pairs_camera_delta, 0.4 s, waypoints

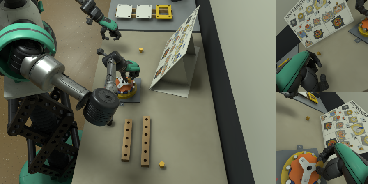R -42 -65 1414, 2 68 73, 69 -54 48, 13, tips 16 31 124, 24 59 125, 6 61 125, -10 42 56, -22 42 51. L -144 -280 1599, 1 70 72, -100 -3 3, 11, tips 17 -28 106, 17 -66 108, 6 -44 74, -10 -40 66, -21 -39 59. Base. Camera 1051, 0 -70 -72

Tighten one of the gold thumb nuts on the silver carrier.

R: position x=+2 y=-1 z=+0 rotation rx=-0.4 ry=+34.6 rz=+35.1 grip=-13 thumb thumb_x=+1 thumb_y=+6 thumb_z=-2 index index_x=-1 index_y=-3 index_z=-1 middle middle_x=+0 middle_y=-5 middle_z=-2 ring ring_x=-1 ring_y=+2 ring_z=-1 little little_x=+1 little_y=-1 little_z=+0 | L: position x=+0 y=+0 z=+0 thumb thumb_x=+1 thumb_y=+0 thumb_z=+0 index index_x=+0 index_y=+0 index_z=+0 middle middle_x=+0 middle_y=+0 middle_z=-1 ring ring_x=+0 ring_y=+0 ring_z=+0 little little_x=+0 little_y=+0 little_z=+0 | base forward=+0 left=+0 turn_left=+0.0
